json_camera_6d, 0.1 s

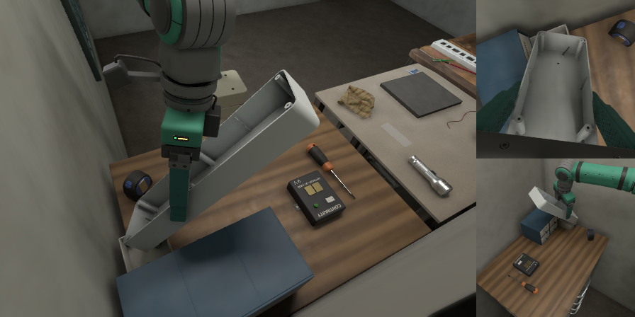R -94 50 451, -17 76 63, -4 -64 77, 102. Camera 613, 6 -60 -80
{"arm": {"position": [-0.094, 0.050, 0.451], "rotation": [-0.985, -0.109, -0.136, -0.035, -0.641, 0.767], "gripper": 0.102}}

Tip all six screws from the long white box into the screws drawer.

{"arm": {"position": [-0.096, 0.049, 0.446], "rotation": [-0.988, -0.154, -0.008, 0.079, -0.550, 0.831], "gripper": 0.096}}
